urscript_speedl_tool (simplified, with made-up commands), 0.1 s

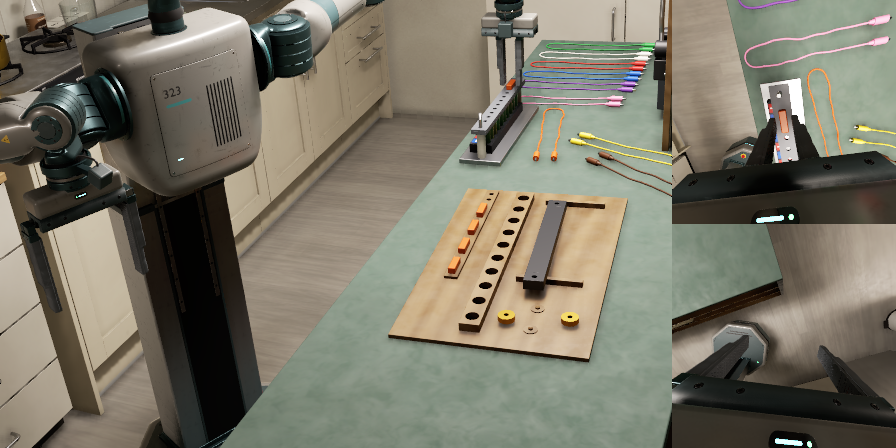R -429 692 1204, 0 100 0, -79 0 -62, 128. L 343 852 2290, 0 100 0, 91 0 -42, 29. Base. Camera 960, -5 47 88, 99 11 0

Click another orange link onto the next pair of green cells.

right: speedl(in_tool([0.000, 0.000, 0.000, 0.00, 0.00, 0.00]), a=5)
right: rq_move(0)
left: speedl(in_tool([0.002, 0.002, -0.141, 0.00, 0.00, 0.00]), a=5)
left: rq_move(198)
set_base([0.000, 0.000, 0.00])
